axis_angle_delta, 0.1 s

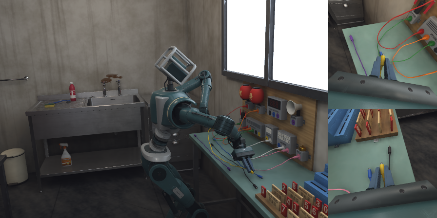R 339 -457 49, 8 -76 -64, -99 -12 1, 12. L 332 118 125, 46 58 -68, 80 -60 4, 12. Base. Camera -369 -1802 717, 19 96 -22, 98 -20 -4

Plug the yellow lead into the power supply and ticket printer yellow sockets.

right position: 1.2 1.7 4.9; rotation: 0.36 0.07 0.93 7.0; gripper: 0.0
left position: 1.8 -0.4 2.7; rotation: -0.28 -0.19 -0.94 5.3; gripper: 0.0
base: 0.0 0.0 0.0
